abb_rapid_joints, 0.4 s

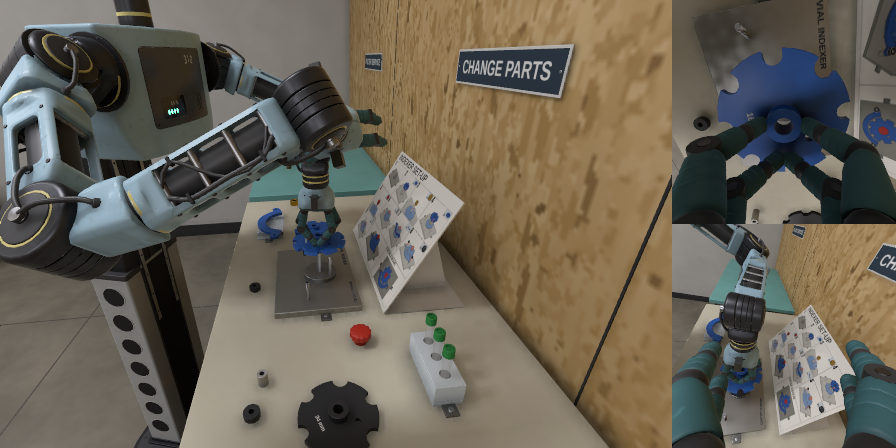R joints 36 43 -21 100 115 -80 17, 477 -117 1247, -1 93 -36, 96 12 27, 112, tips 19 -66 131, 19 66 131, -19 66 131, -19 -66 131. L joints 65 21 -91 99 -114 84 86, 397 16 985, 0 -1 -100, 99 12 0, 27, tips 19 21 131, 19 -22 131, -19 -6 130, -19 6 130. Torso joints 870. Base. Camera 571 -699 1378, -16 88 -44, 98 17 -1
T_ROB_R: MoveAbsJ [35.9,43.4,-20.9,99.8,114.7,-79.6,16.7], vmax, fine, tool0;
T_ROB_R: g_MoveTo 111.7;
T_ROB_R: Set_thumb [18.6,-65.8,131.2];
T_ROB_R: Set_index [18.6,65.7,131.2];
T_ROB_R: Set_middle [-18.6,65.7,131.2];
T_ROB_R: Set_ring [-18.6,-65.7,131.2];
T_ROB_L: MoveAbsJ [65.3,21.5,-90.6,99.2,-114.4,83.9,86.1], vmax, fine, tool0;
T_ROB_L: g_MoveTo 27.3;
T_ROB_L: Set_thumb [18.6,21.4,130.9];
T_ROB_L: Set_index [18.6,-22.1,131.1];
T_ROB_L: Set_middle [-18.6,-5.6,129.9];
T_ROB_L: Set_ring [-18.6,5.7,129.9];
Set_torso [870.1];
Set_base [0.0,0.0,0.0];

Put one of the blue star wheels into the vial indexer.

T_ROB_L: MoveAbsJ [64.5,20.9,-91.2,97.4,-114.8,83.0,85.3], vmax, fine, tool0;
T_ROB_L: g_MoveTo 12.4;
T_ROB_L: Set_thumb [18.6,11.6,127.9];
T_ROB_L: Set_index [18.6,-7.1,126.0];
T_ROB_L: Set_middle [-18.6,6.3,123.9];
T_ROB_L: Set_ring [-18.6,-6.2,123.9];
Set_base [0.0,-0.2,0.0];
